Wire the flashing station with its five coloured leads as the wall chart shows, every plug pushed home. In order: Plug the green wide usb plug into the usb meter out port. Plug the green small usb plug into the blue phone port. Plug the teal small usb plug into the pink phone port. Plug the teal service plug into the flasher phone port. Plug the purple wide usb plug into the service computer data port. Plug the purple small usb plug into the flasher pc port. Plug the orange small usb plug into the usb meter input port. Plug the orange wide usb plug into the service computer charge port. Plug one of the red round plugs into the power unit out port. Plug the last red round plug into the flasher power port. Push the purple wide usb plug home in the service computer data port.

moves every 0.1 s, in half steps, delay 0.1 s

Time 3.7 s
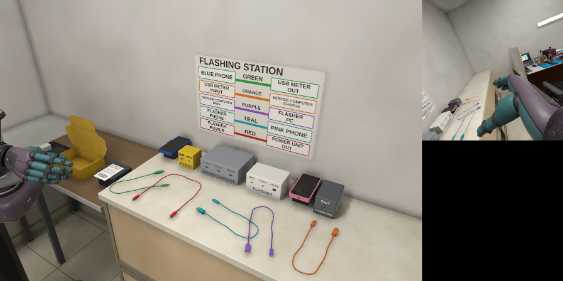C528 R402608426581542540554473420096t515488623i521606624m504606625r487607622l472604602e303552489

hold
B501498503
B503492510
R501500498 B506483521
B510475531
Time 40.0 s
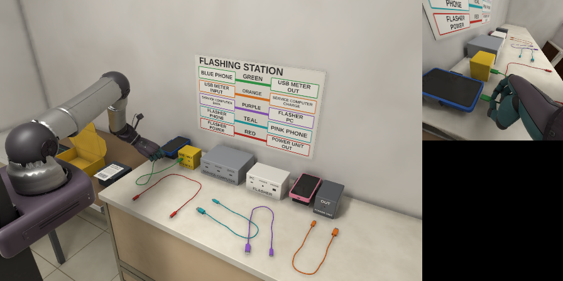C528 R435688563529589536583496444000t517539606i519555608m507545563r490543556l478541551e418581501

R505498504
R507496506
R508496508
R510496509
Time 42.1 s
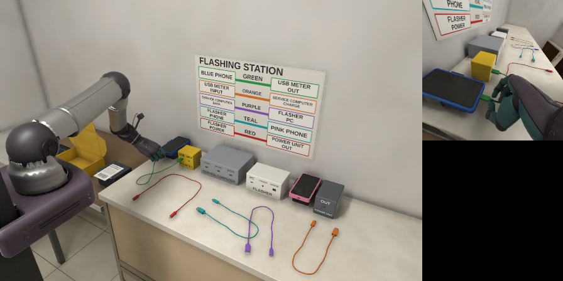C528 R436688564529588537583496444004t518533607i518561608m506543571r490540565l479539558e418581501

Rm500500502
Rm500501501
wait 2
R498490493502500501500
R495480488504500499500
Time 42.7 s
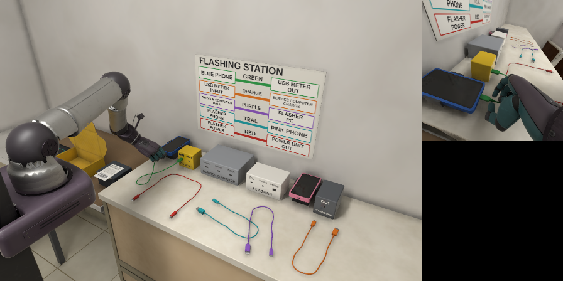C528 R436688563529588537583496444005t518532607i518562608m506543574r490540566l479539559e418581501

R491462481509500498500
R485446471514500495500
R478432459521500493500
R474428451524500490500
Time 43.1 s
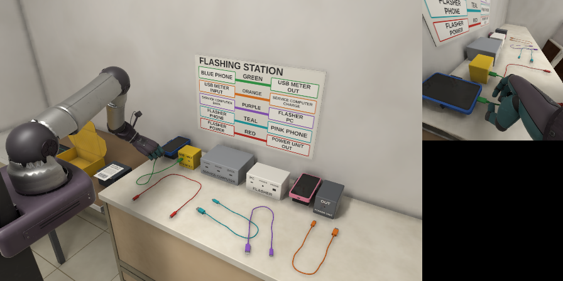C528 R434683561530586541583497444005t518532607i518562608m506544574r490540566l479539559e419575500

R477436456524500488500
R482452466519500491500
R489472478
R495486488505500497500
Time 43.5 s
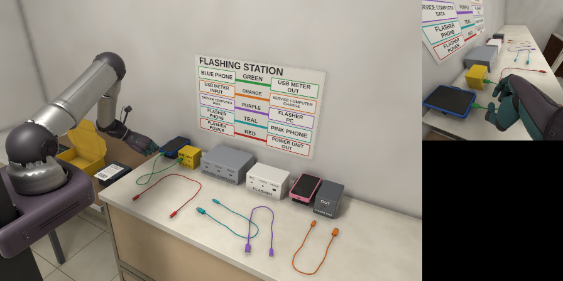C528 R431672555534579551583500444005t518532607i518562608m506544574r490540566l479539559e417564497

hold
hold
hold
B500497500
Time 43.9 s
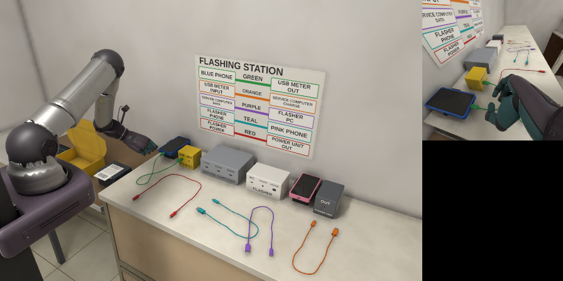C528 R430670554536577553583500444005t518532607i518562608m506544574r490540566l479539559e417562496

B500489500
B500476500
B500464499
B501453499
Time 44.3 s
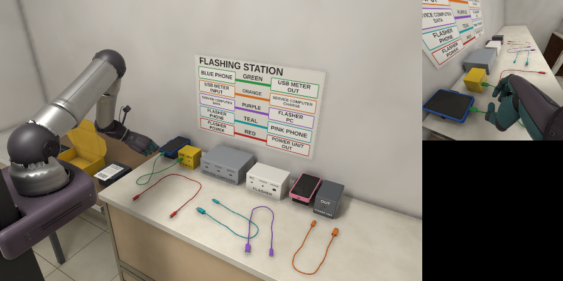C528 R432670553536577553583500444005t518532607i518562608m506544574r490540566l479539559e421562494

B501445499
B501440499
B500437498
B500436498
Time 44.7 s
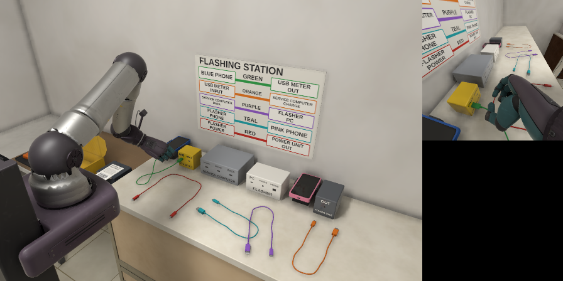C528 R454670539536577553583500444005t518532607i518562608m506544574r490540566l479539559e441562482

B500439499
B501444499
B501451499
B501460499
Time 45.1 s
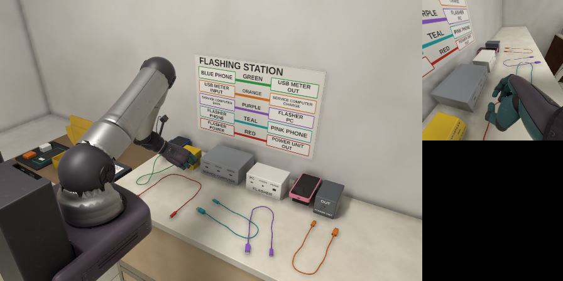C528 R477670524536577553583500444005t518532607i518562608m506544574r490540566l479539559e464562468

R498498499 B500471499
B500483500
hold
hold
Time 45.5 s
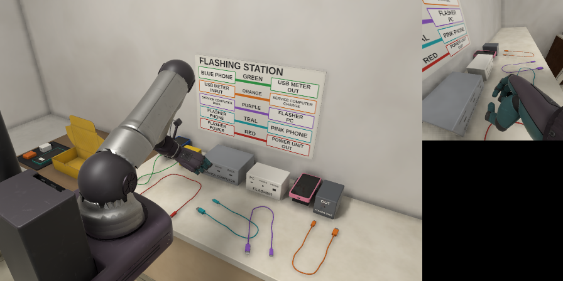C528 R489670517536577553583500444005t518532607i518562608m506544574r490540566l479539559e475562460

hold
hold
hold
R505500491500496500500t500503500i501496500
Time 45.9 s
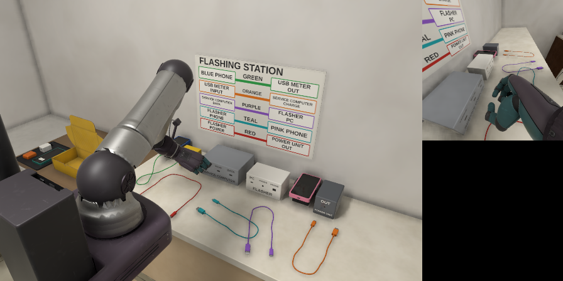C528 R488670518536577553583500444005t518532607i518562608m506544574r490540566l479539559e475562460

R505504489500488500500t500502499i500498499
R509508482500478500500t500503500i501497500
R513512477502470501500t500503498i500498498m500500499
R517516469502464501500t500501500i500499501m499500500
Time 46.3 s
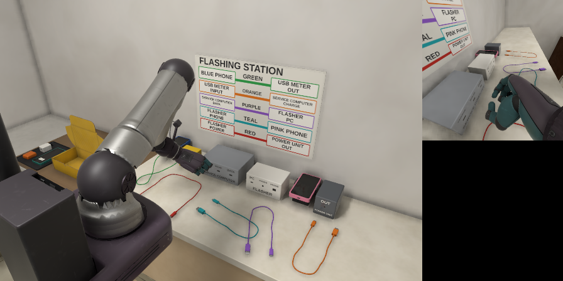C528 R489670517534577554585500447002t518534606i518559607m506544574r490540566l479539559e476561460

R518518465502460501500t500501499i500497499m500500499
R518518464500456500500t500500501i500500501m500500501
R518520464499456502500t500502499i500497499m501500500
R518520464499456502500t500500501i500501501m500500501
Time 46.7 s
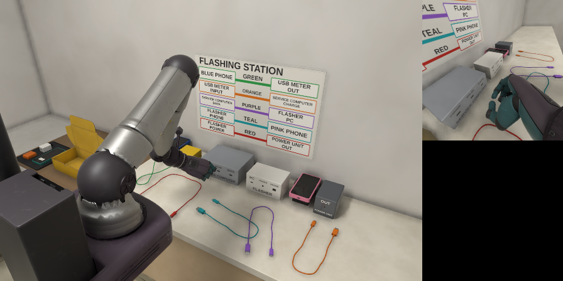C528 R492674512520576562595500469000t518536606i519557607m506544573r490540566l479539559e480558457

R518520465499456502500
R516520465499454502500
R518520464499456502500
R518520464499456502500
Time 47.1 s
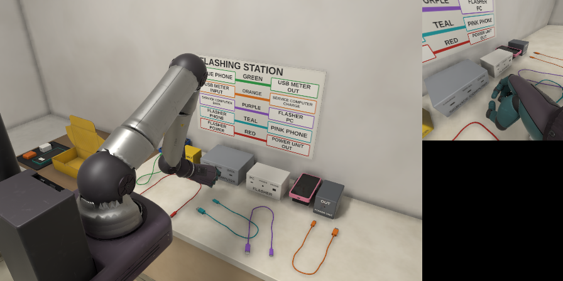C528 R494677507503577564600501495000t518536607i519558608m506544574r490540566l479539559e485557453

R518520465500456500500
R518520465500454500500
R516520465500454500500
R516520465499456502500
